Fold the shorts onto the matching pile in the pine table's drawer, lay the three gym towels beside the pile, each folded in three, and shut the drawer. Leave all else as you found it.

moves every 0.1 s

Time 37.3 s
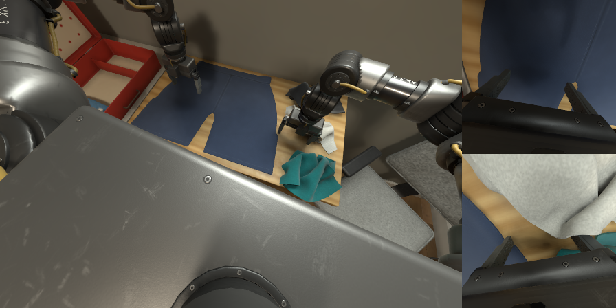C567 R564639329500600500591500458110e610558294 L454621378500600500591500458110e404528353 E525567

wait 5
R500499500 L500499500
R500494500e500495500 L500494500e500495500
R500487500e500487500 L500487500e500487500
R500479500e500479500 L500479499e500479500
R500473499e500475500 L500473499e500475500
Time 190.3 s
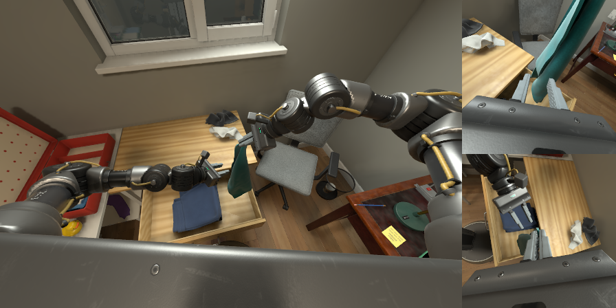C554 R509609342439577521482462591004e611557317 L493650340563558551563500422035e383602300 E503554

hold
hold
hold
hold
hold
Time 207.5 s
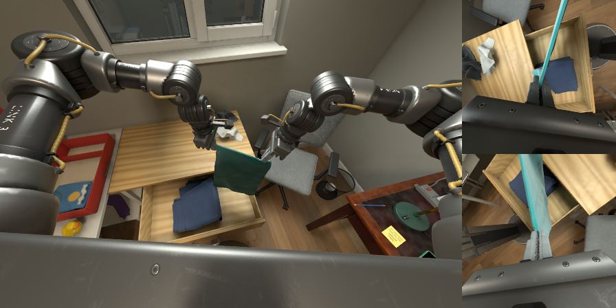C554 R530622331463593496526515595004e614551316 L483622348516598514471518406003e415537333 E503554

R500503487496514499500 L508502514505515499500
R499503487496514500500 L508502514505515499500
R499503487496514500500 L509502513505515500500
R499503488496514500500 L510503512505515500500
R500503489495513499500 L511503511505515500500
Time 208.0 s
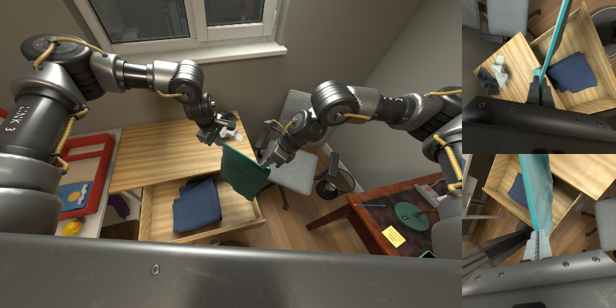C554 R529623326461592500549521585004e616554315 L488623354520596517448525419003e417539333 E503554

R499503489495513499500 L511503510505514499500
R498504490495513500500 L511503509505514499500
R497504490495513500500 L512504509505515498500
R498504490495513501500 L514504509506515498500e505502501
R498504490495513501500 L515504508506514498500
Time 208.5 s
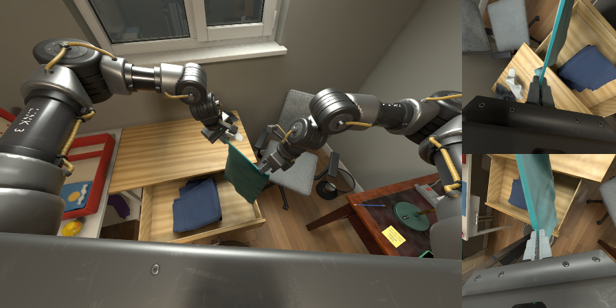C554 R528625321461592502567527569004e616557315 L495625358526595519429532437003e420540334 E503554

R498505491494514501500 L516504508506514498500
R498505492494513501500 L517504508506514498500
R497506492494513501500 L518505508506515498500
R497506492495513501500 L519505508505515498500
R497506492495513501500e497502501 L520506507505515498500
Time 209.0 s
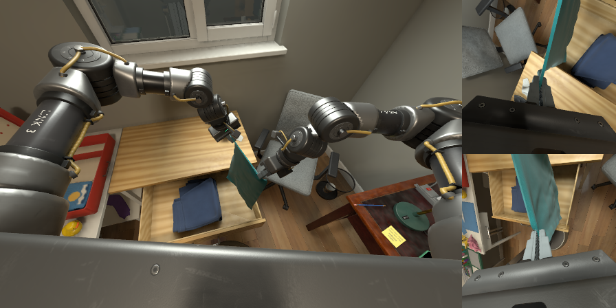C554 R527627317459591503580534548004e615560314 L503628362534592519417539460003e424543335 E503554

R497506493494513501500 L521506506506514498500
R497506494494513501500 L521506505506514498500
R497506494495511500500 L518505504505512499500
R498504496497507500500 L513504503503508499500
R498502497498504500500 L507502502502504499500
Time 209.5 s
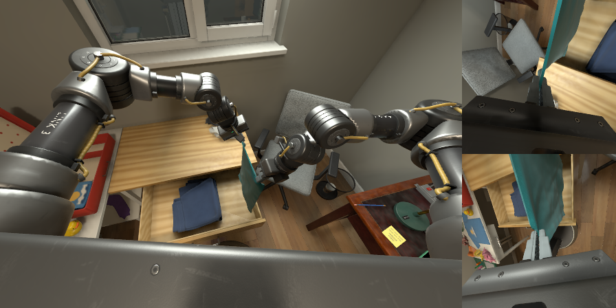C554 R525630315459591505588538529004e614562315 L512630364539590519411542481003e430545336 E503554

R499501498
L500499501
hold
hold
hold
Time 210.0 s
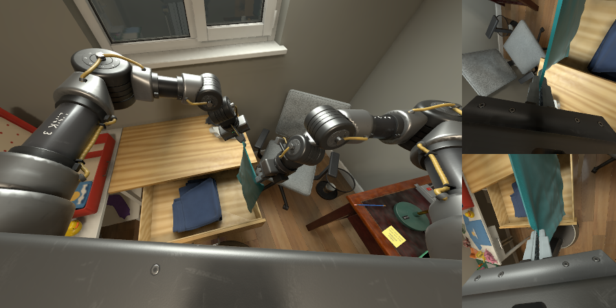C554 R525630315459591505588539527004e614562315 L513630364540590518411543483003e430546336 E503554

hold
hold
hold
hold
hold
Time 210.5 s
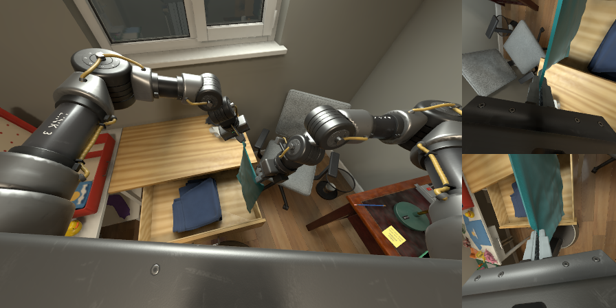C554 R525630315459591505588539527004e614562315 L513630364540590518411543483003e430546336 E503554

hold
hold
hold
hold
hold
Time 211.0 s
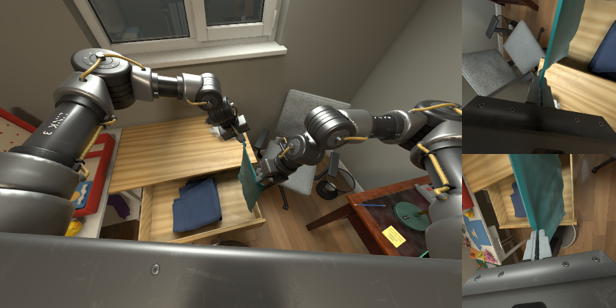C554 R525630315459591505588539527004e614562315 L513630364540590518411543483003e430546336 E503554

hold
hold
hold
hold
hold
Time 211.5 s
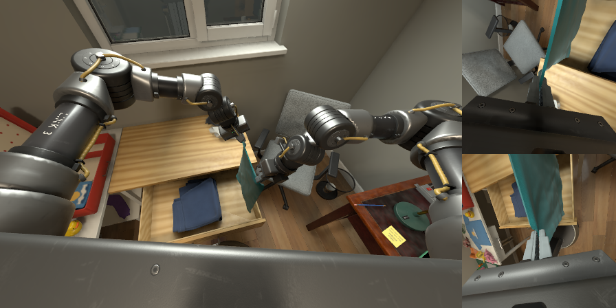C554 R525630315459591505588539527004e614562315 L513630364540590518411543483003e430546336 E503554

hold
hold
hold
hold
hold
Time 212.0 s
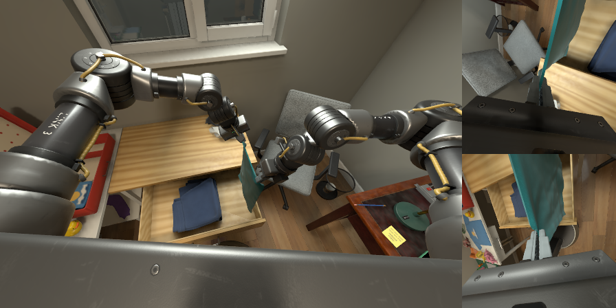C554 R525630315459591505588539527004e614562315 L513630364540590518411543483003e430546336 E503554

hold
hold
hold
hold
hold
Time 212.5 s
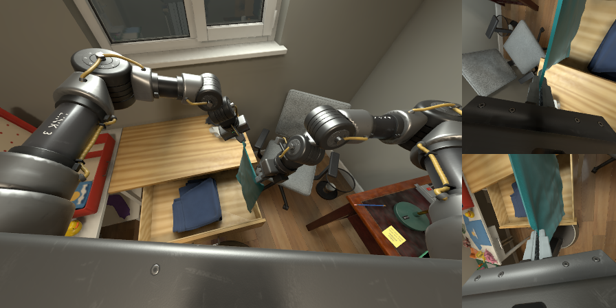C554 R525630315459591505588539527004e614562315 L513630364540590518411543483003e430546336 E503554

hold
hold
hold
hold
hold
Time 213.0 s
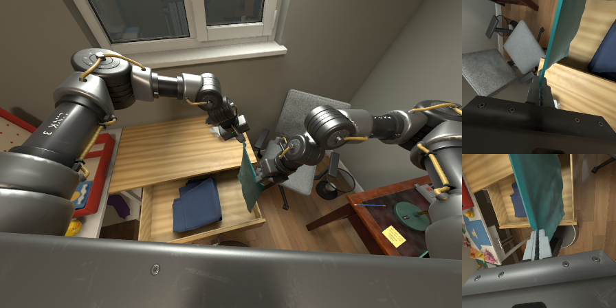C554 R525630315459591505588539527004e614562315 L513630364540590518411543483003e430546336 E503554

hold
hold
hold
R500502499 L500502501
R500507499e501507500 L500507501e500505499
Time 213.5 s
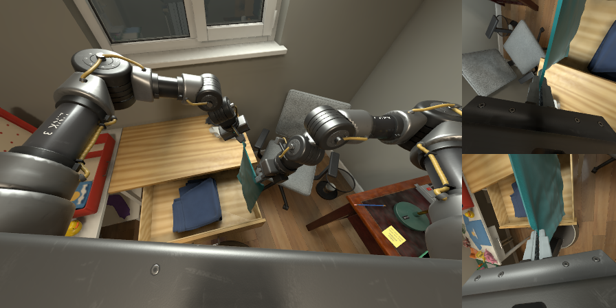C554 R525630315459591505588539527004e614562315 L513631364540590518411543483003e430546336 E503554

R500515499e501515500 L500514501e500512499
R500522499e500522500 L500521501e499521499
R500527499e501527499 L500527502e499527500
R500527499e500527499 L499527502e499526500
R500523499e500522500 L500523501e499522500
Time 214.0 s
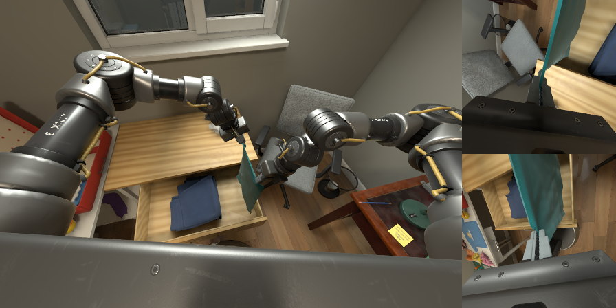C554 R525632315459591505588539526004e614564314 L513632364540590518411543483003e430547335 E503554

R500522499e501521500 L500521501e499522500
R500521498e501520500 L500520500e499521499
R500521498e501521500 L499520501e499521500
R500520499e500520500 L499519501e499520500
R500517499e500518500 L499517502e499517500
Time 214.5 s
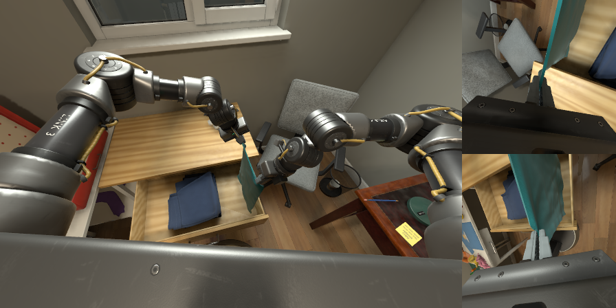C554 R525633315459591505588539527004e614563314 L513633364540590518411543483003e430546336 E503554

R500515499e500516500 L500515501e500515499
R500513498e500513501 L500513501e499514500
R500508498e501509501 Le499509499
Re500504501
hold
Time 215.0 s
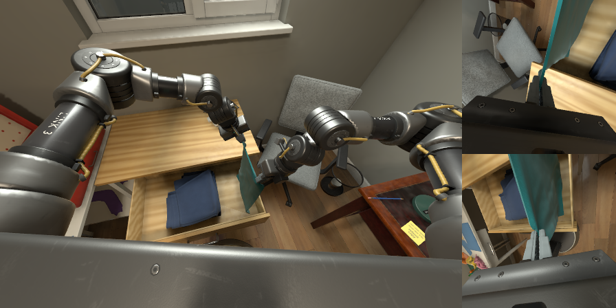C554 R525630315459591505588539527004e614563314 L513631364540590518411543483003e430545335 E503554

hold
hold
hold
hold
hold
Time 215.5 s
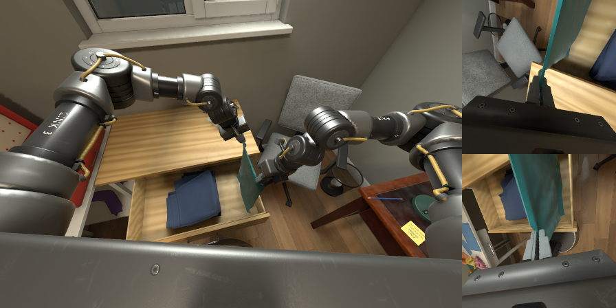C554 R525631315459591505588539527004e614563314 L513631364540590518411543483003e430545336 E503554

hold
hold
hold
hold
hold
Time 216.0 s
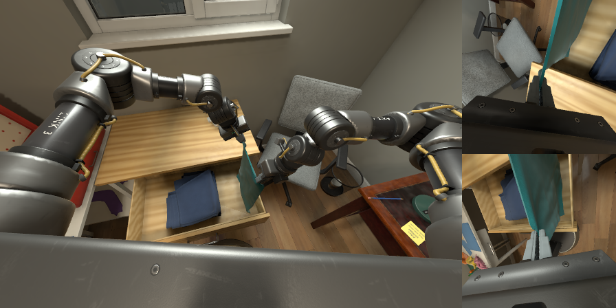C554 R525631315459591505588539527004e614563315 L513631364540590518411543483003e430545336 E503554

hold
hold
hold
hold
hold
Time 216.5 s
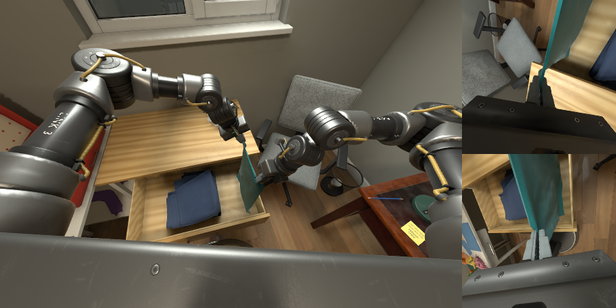C554 R525631315459591505588539527004e614563315 L513631364540590518411543483003e430545336 E503554

hold
hold
hold
hold
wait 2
R503495502 L504499504
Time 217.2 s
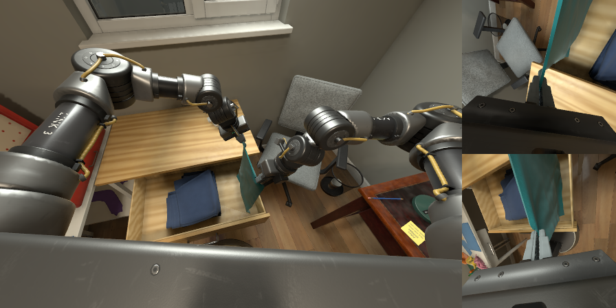C554 R525631315459591505588539527004e614563315 L513631364540590518411543483003e430545336 E503554

R507490505499499500500 L508497507502500500500
R509488506 L509497508
R506489505 L507498507503501500500
R497496502499499500500 L498502504503501500500
R488503498 L488506500503500500500
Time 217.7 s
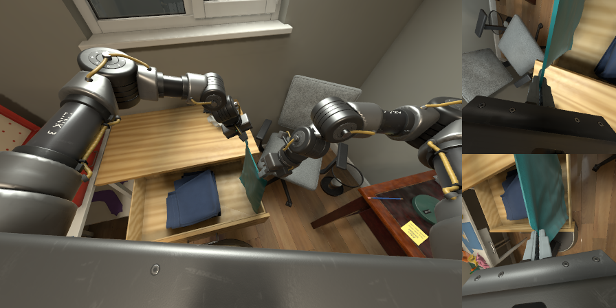C554 R527627317458591504588539527004e616559314 L515631367539589522411543485003e433545336 E503554

R479510494498499499500 L478510496503500500500
R475513494 L474512495503500500500
R476514494 L475514495503500500500
R479514494499500500500 L480514495
R482514494e480509508 L483514495502500501500
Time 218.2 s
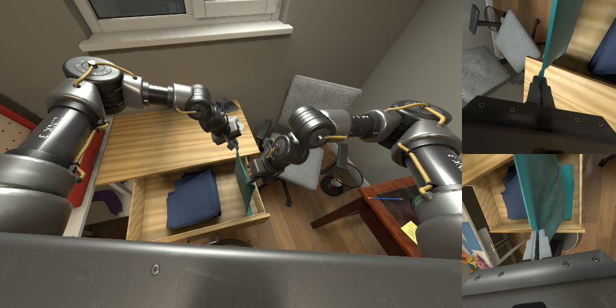C554 R517632315459591502588539527004e606565319 L505636364539588525411543487003e423549335 E503554

R483514494499500500500 L483514496502500501500
R483515495 L483515496502500500500
R483516495 L483516497502500500500
R483516495499500500500 L483517496
R484517495 L484517496502500500500e488507497
